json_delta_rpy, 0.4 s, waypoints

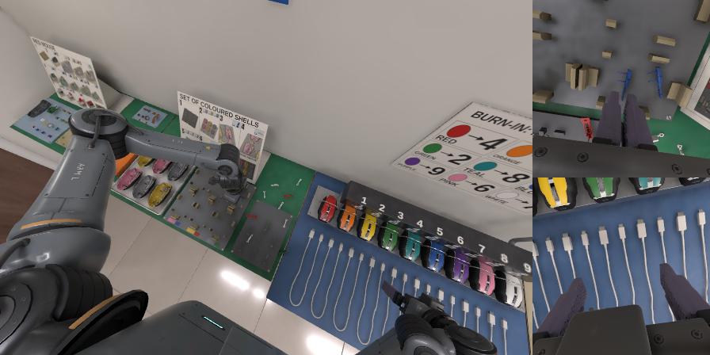R 296 -403 147, 34 0 -94, 0 -100 0, 94. L 378 229 56, 0 0 -100, 100 -1 0, 9. Base. Head 25 66. Camera 214 25 794, 37 17 -91, 42 -91 0

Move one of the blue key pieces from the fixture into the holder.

{"right": {"position": {"x": 0.1, "y": -0.1, "z": -0.1}}, "left": {"position": {"x": 2.4, "y": -6.1, "z": -3.7}, "rotation": {"roll": -0.4, "pitch": -0.2, "yaw": -0.5}}, "base": {"forward": 0.0, "left": 0.1, "turn_left": 0.0}, "head": {"pan": -0.1, "tilt": 0.0}}
